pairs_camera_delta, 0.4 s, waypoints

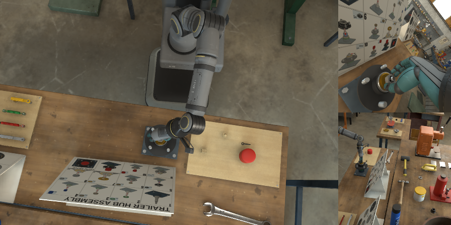R -34 97 1050, -1 23 97, -100 5 -2, 31, tips 14 17 104, 17 61 106, 4 60 105. Base. Camera 1172, 1 -23 -97

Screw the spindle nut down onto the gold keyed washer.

position x=+4 y=-2 z=+2 rotation rx=+0.5 ry=-13.9 rz=-59.3 grip=+2 thumb thumb_x=-2 thumb_y=-2 thumb_z=+0 index index_x=+0 index_y=+1 index_z=-1 middle middle_x=+0 middle_y=+1 middle_z=+0 | base forward=+0 left=+0 turn_left=+0.0
